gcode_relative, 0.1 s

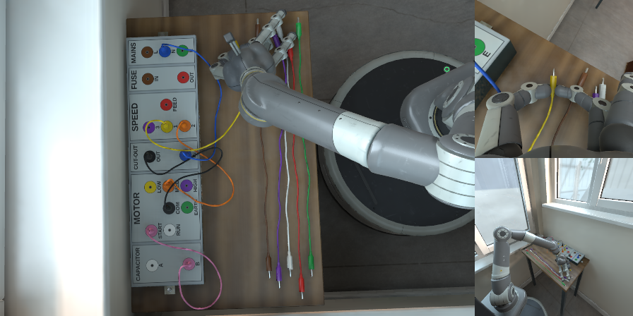R 449 -365 11, -9 -62 -78, -99 -2 14, 5, tips 0 -17 157, 30 122 160, 0 12 159, -30 122 159. Base. Camera 614 12 1373, -4 -11 -99, -90 43 -1

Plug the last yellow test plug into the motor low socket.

G91 G1 X-0.8 Y-0.2 Z8.8 A0.0 B0.0 C0.0 S0.0
M100 (middle) 0.0 -1.0 0.2
M100 (ring) 0.0 -4.8 4.2
